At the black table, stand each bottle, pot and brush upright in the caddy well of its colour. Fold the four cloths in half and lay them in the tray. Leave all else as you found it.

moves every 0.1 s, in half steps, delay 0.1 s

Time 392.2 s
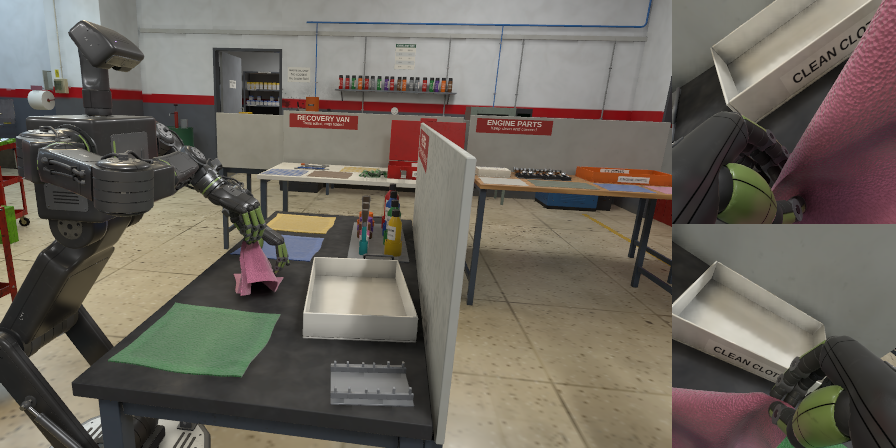C515 R448584515517598506597484482000t517544622i522559625m504559624r488554621l473556609e409540439 L455619552501599484401504514020t515472625i521436625m504439626r488437622l472409609e410583638

Lt500494500i500505500m500506500r500506500
Lt500494500i500505500m500506500r500506500
Lt500494499i500506500m500506499r500506500
Lt500494499i500506500m500507499r500506499
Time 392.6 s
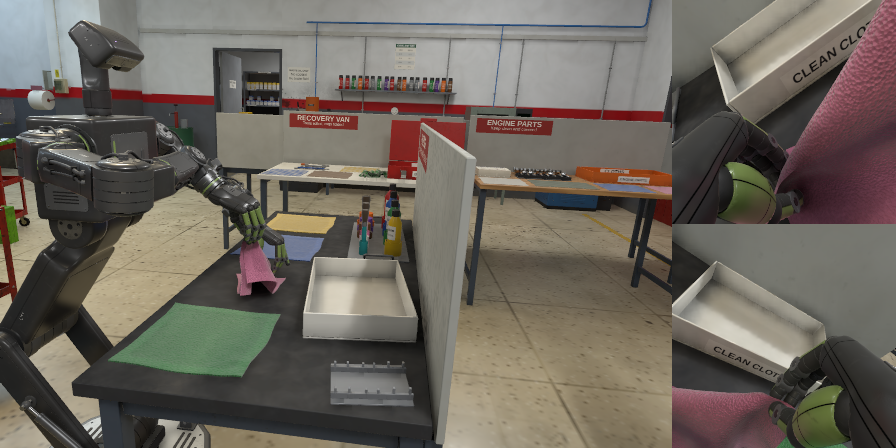C515 R448584515517598506597484482000t517544622i522559625m504559624r488554621l473556609e409540439 L455619552501599484401504514007t515466625i521442626m504446626r488444622l472409609e410583638

Lt499494499i500506499r500506499
Lt500498499i500507499r500506500
Li500507498
Li500507498
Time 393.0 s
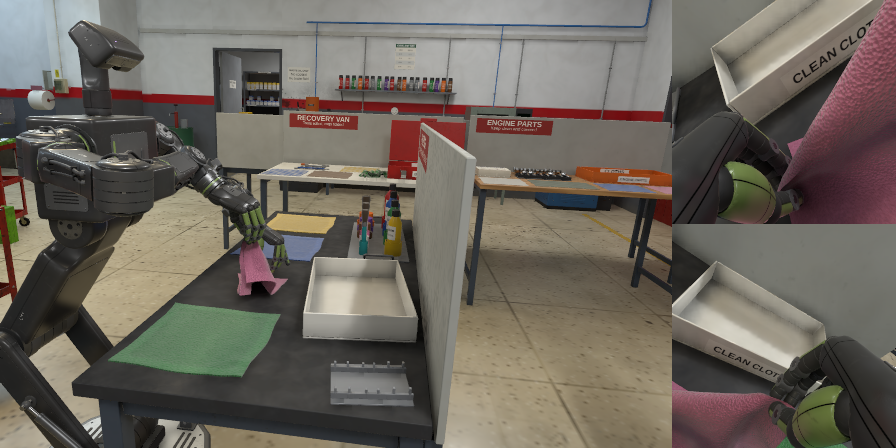C515 R448584515517598506597484482000t517544622i522559625m504559624r488554621l473556609e409540439 L455619552501599484401504514003t515466626i521446626m504450627r488451622l472409609e410583638

Lt501483495i500506497m500505497
Lt502472490i499511495m501508496l500501500
Lt504464484i498516492m501510494
Ll500502501
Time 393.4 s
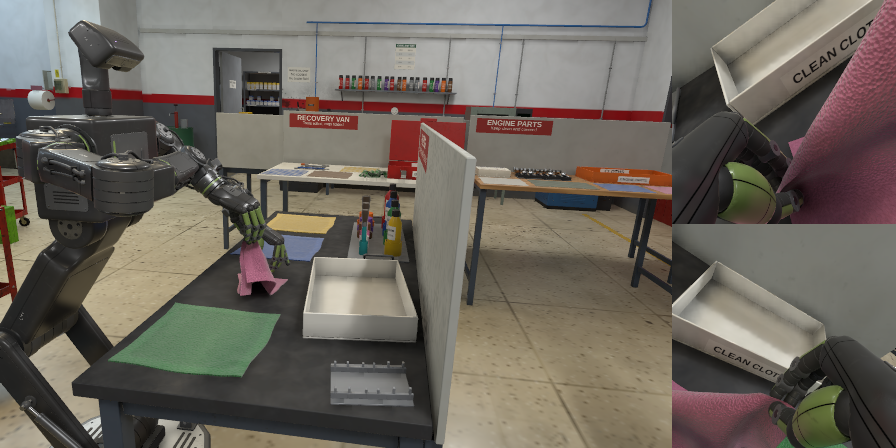C515 R448584515517598506597484482000t517544622i522559625m504559624r488554621l473556609e409540439 L455619552501599484401504514002t515466625i521449625m503450626r488453622l472410609e410583638

Ll500503501
hold
Ll500501500
hold
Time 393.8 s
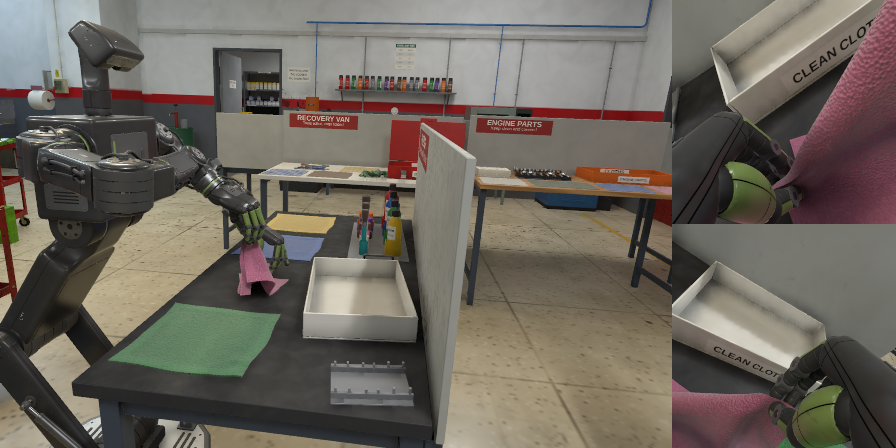C515 R448584515517598506597484482000t517544622i522559625m504559624r488554621l473556609e409540439 L455619552501599484401504514000t517463624i523448626m502451626r488453622l472413610e410583638

hold
Ll500501500
hold
L499492504
L501484510
L502478514501500498500
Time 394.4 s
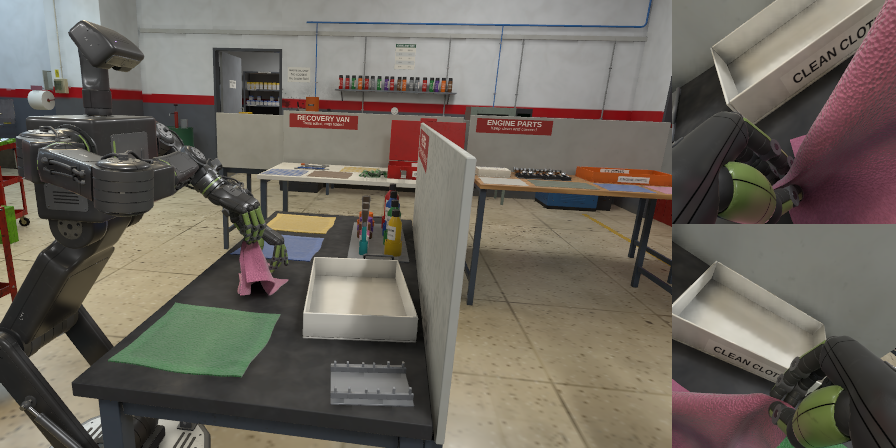C515 R448584515517598506597484482000t517544622i522559625m504559624r488554621l473556609e409540439 L455619553501599484401504514000t517463624i523448626m502451626r488453622l472414610e410583638

L501474518501500496500
L501470520501500496500
L501468520
L501468518501502498500
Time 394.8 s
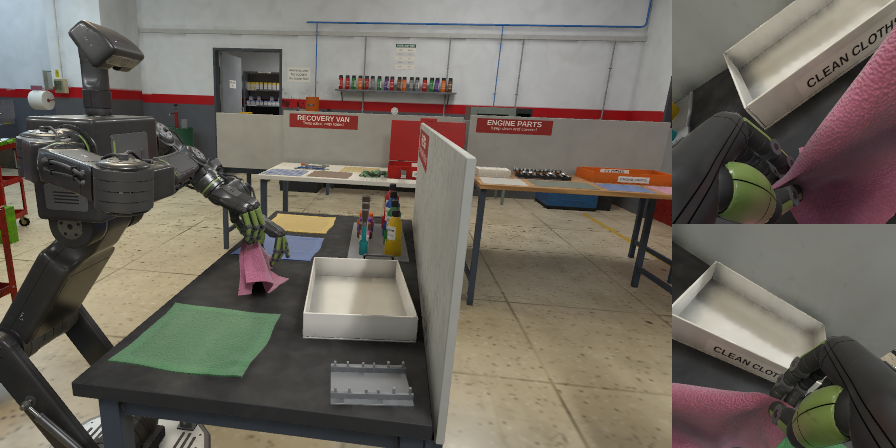C515 R448584515517598506597484482000t517544622i522559625m504559624r488554621l473556609e409540439 L456614556504599485401506514000t517463624i523448626m502451626r488453622l472414610e409580641

L501468518501502496500
L500468516501500496500
L500466515503500497500
L499466513503502497500e507478511
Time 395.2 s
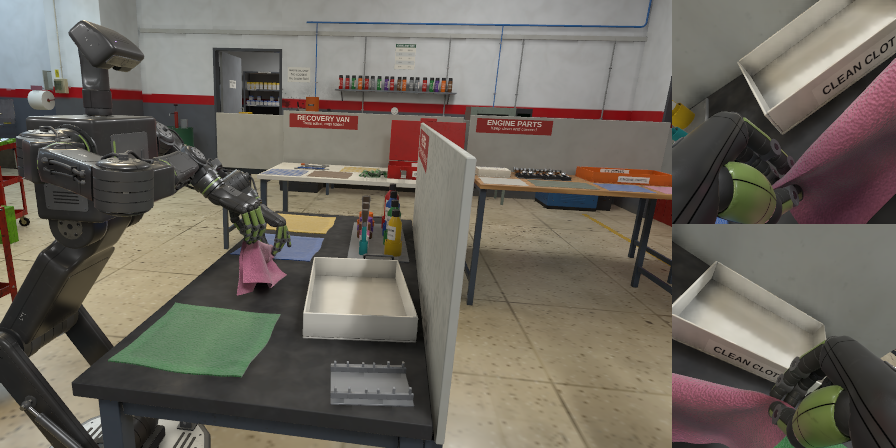C515 R448584515517598506597484482000t517544622i522559625m504559624r488554621l473556609e409540439 L456607560506599485401508515000t517463624i523448626m502451626r488453622l472414610e409576645

L499464513501502496500e505476513
L499464513501500496500
L497464511501500498500
L498464509501500496500
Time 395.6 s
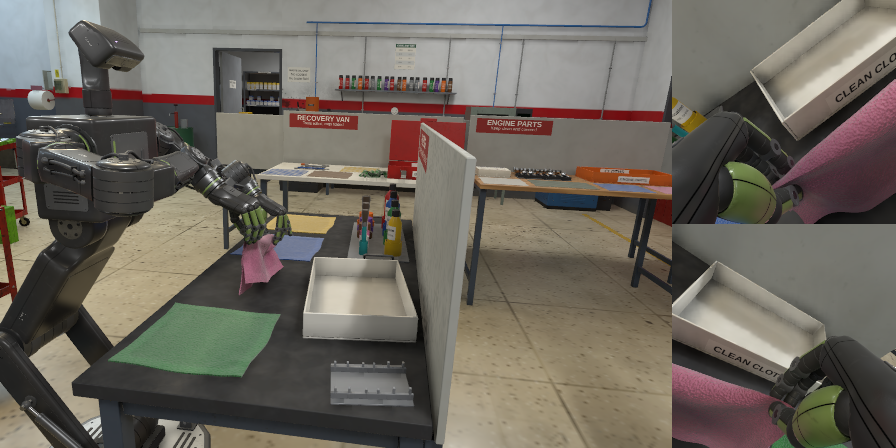C515 R448584515517598506597484482000t517544622i522559625m504559624r488554621l473556609e409540439 L457600563509599487402511516000t517463624i523448626m502451626r488453622l472414610e410572647

L498464507501502496500
L500464506
L500466506501500498500
L499470504503500497500
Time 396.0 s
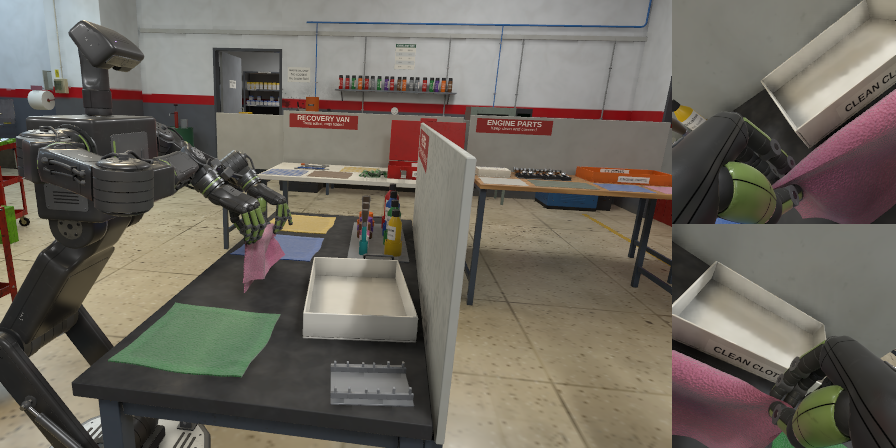C515 R448584515517598506597484482000t517544622i522559625m504559624r488554621l473556609e409540439 L457592565511599487402513516000t517463624i523447626m502451626r488453622l472414610e411569648

L499474502503502495500
L498480500
L499484502
L499488502
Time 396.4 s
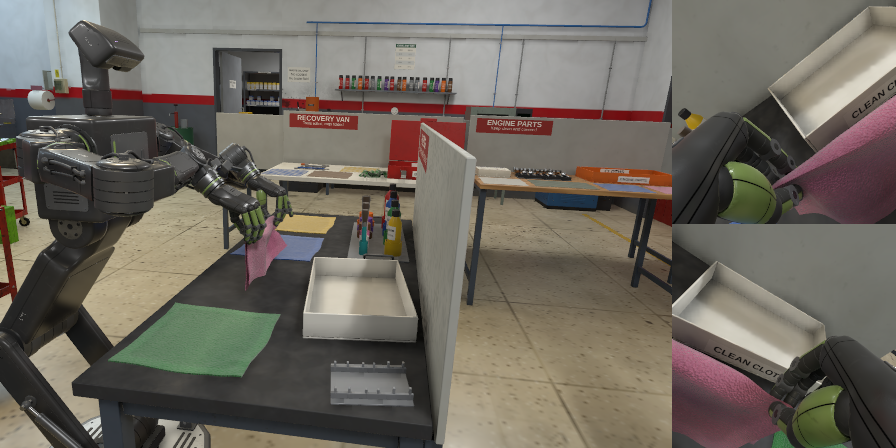C515 R448584515517598506597484482000t517544622i522559625m504559624r488554621l473556609e409540439 L457587566513598489403515517000t517462624i523447626m502451625r488454622l472414610e413567648

hold
hold
hold
L498498499500500498500
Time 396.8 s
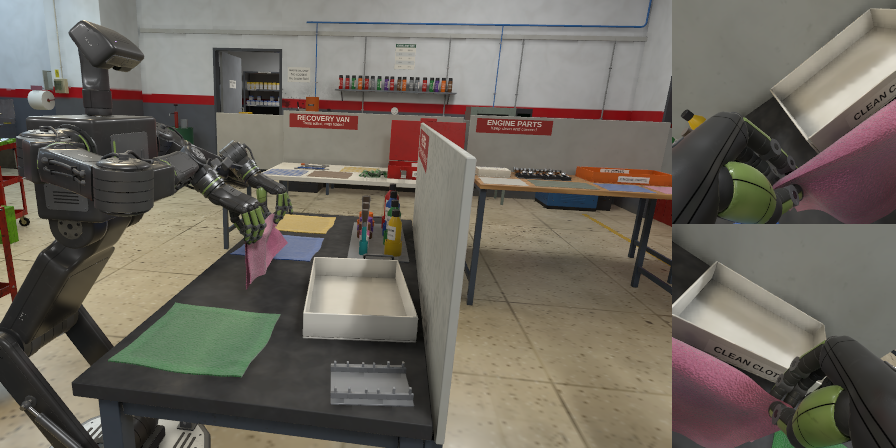C515 R448584515517598506597484482000t517544622i522559625m504559624r488554621l473556609e409540439 L457586566513598489403515517000t517462624i523447626m502451625r488454622l472414610e413566648

hold
hold
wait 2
R503492495500498498500 L503494495500498498500
R510486491 L508486492
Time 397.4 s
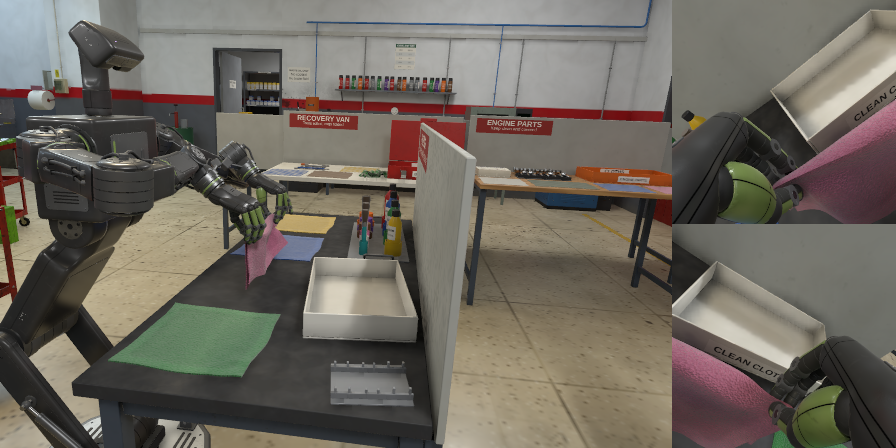C515 R448584515517598506597484482000t517544622i522559625m504559624r488554621l473556609e409540439 L457586566514598489403516517000t517462624i523447626m502451625r488454622l472414610e413566648

R515480486499498496500 L511480487499498496500
R518476483500496494500 L514476484500496494500
R524472479500496492500 L517472479500496492500
R529468476500496492500 L521468476498496492500
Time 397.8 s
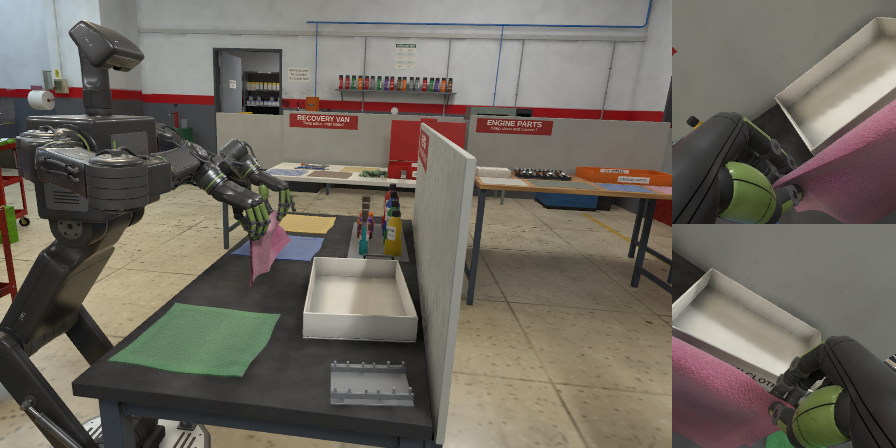C515 R453580512521598506597481485000t517544622i522559625m504559624r488554621l473556609e406537436 L461582563518598489403519515000t517462624i523447626m502451625r488454622l472414610e418566643

R535466475498494492500 L527466475498494490500
R540466471498494490500 L532466471499494490500
R544470472499494490500 L538472472499496490500e528488464
R548476471500496492500 L544478472498496490500e523488469
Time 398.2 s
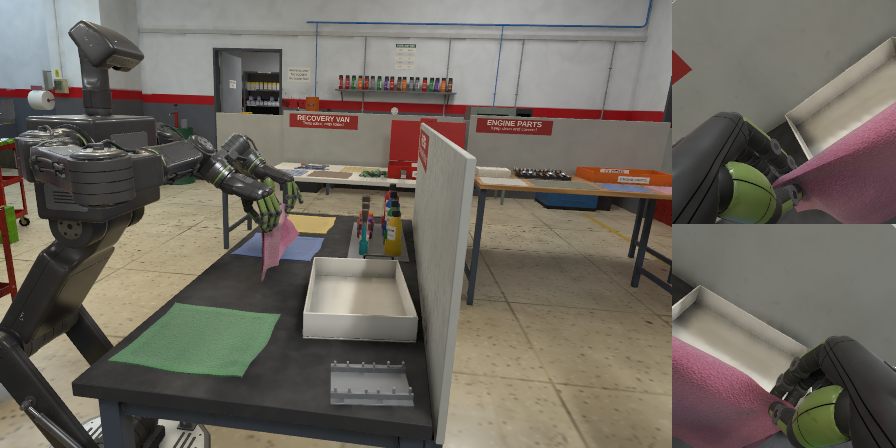C515 R460574507526597505596475489000t517544622i522559625m504559624r488554621l473556609e403535432 L467576558524597489404525511000t517462624i523447626m502451625r488454622l472414610e422565637

R551484472500496494500 L547486473498496492500
R554490476500496492500 L551492472499496494500
R556496475500496492500 L553496474499496494500
R558498475500498494500 L554496476500496494500
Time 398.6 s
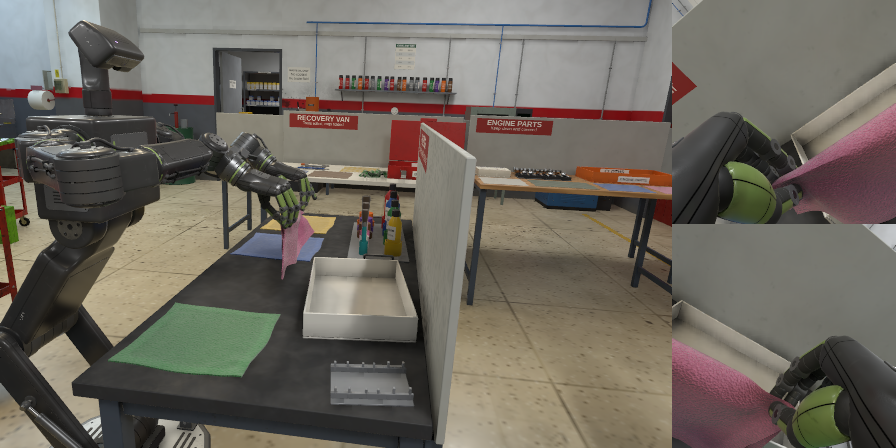C515 R472570501531595506595470492000t517544622i522559625m504559624r488554621l473556609e401535430 L478573552529595489405530508000t517462624i523447626m502451625r488454622l472414610e427564630

R559496474500498494500 L554498476500498492500
R558496475500496494500 L553498474498498492500
R558496475500496494500 L553496474499496494500
R558496477500498494500 L554496476499496494500e516488465
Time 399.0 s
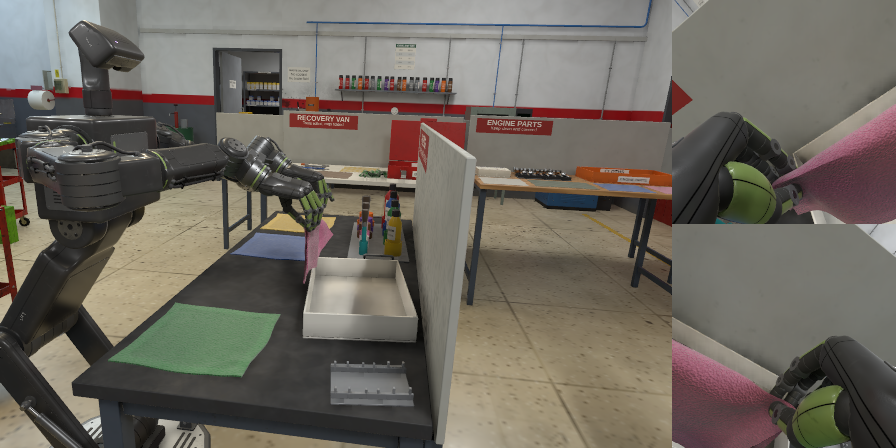C515 R485570495534594507594466494000t517544622i522559625m504559624r488554621l473556609e401536430 L490573547534594489406534506000t517462624i523447626m502451625r488454622l472414610e430564623

R558496477499498494500 L554498476499496494500
R558498477499498494500 L554498476499496494500
R558498477500498494500 L554498478500498494500
R559498479500496494500 L557498481500498494500
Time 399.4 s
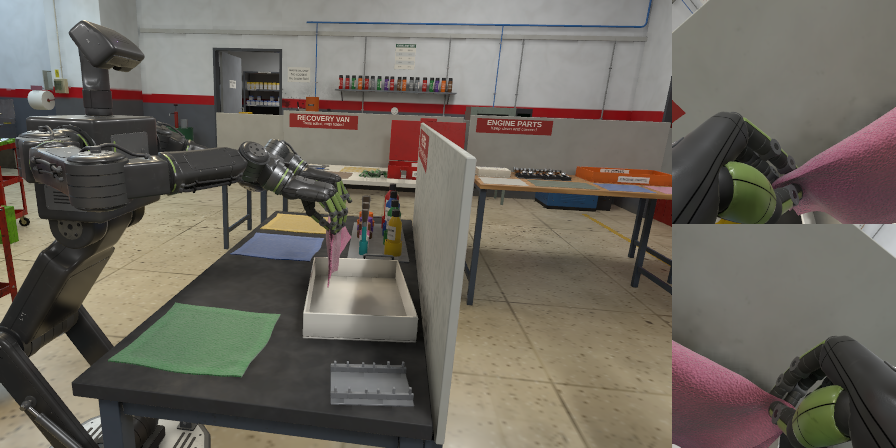C515 R499570490537593507593463496000t517544622i522559625m504559624r488554621l473556609e403537432 L502573541537592490407537503000t517462624i523447626m502451625r488454622l472414610e433562615

R559498481500498494500 L558500485499498494500
R559502487 L557502489
R560504491499500496500 L556504494499500496500
R559504495499498496500 L555504498499500496500e507486471
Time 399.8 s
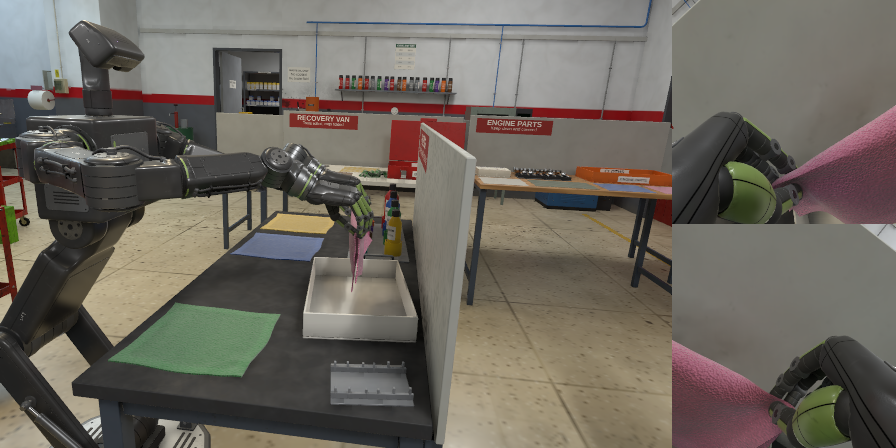C515 R512571486540591508592460498000t517544622i522559625m504559624r488554621l473556609e408537437 L516574538540591491408540502000t517462624i523447626m502451625r488454622l472414610e436560608

R555504498499500496500 L549506500e506486474
R549506500 L541508500499498496500e504490474
R535514501 L529516501
R523518500501500498500 L517520502500500498500
